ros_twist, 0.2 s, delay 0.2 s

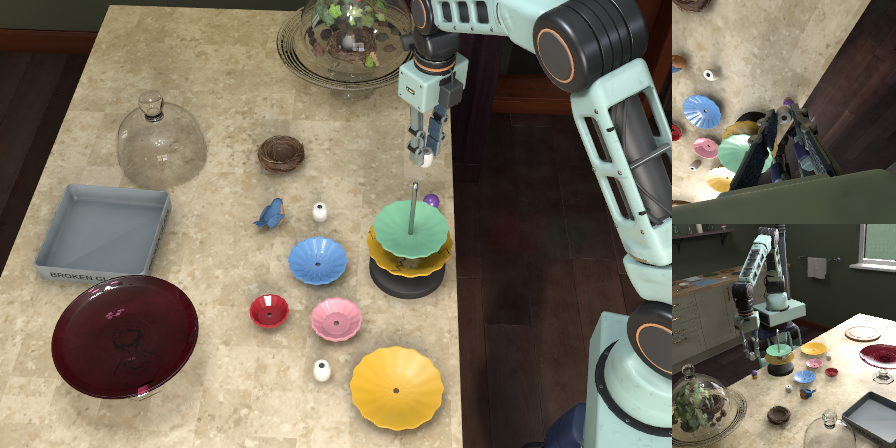R 399 -384 151, 0 1 -100, -59 -81 0, 26. Base. Camera 304 623 1143, 16 -62 -77, -97 -24 0

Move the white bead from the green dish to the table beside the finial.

twist: {linear: {x: 0.005, y: -0.120, z: -0.172}, angular: {x: 0.00, y: 0.00, z: 0.00}}
gripper: {position: 0.020}
cmd_vel: {linear: {x: 0.000, y: 0.000}, angular: {z: 0.00}}
